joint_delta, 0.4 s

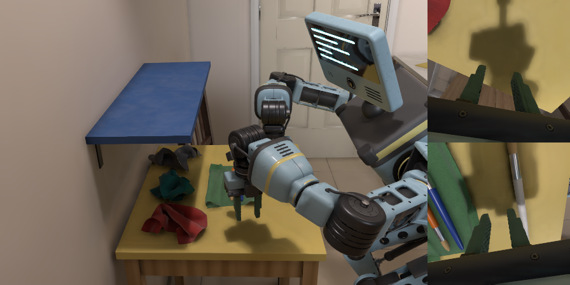R joints 145 11 -87 97 -76 93 -7, 480 22 49, 1 1 -100, -100 -6 -1, 26. L joints 143 47 -84 98 100 -104 -22, 557 260 72, 1 1 -100, -96 -26 -1, 40. Torso joints 176. Base. Camera 561 1156 715, 8 -90 -44, -100 -6 -5

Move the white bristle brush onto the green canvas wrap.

R489519481593490465560503 L501500501500500499500500 B500500500
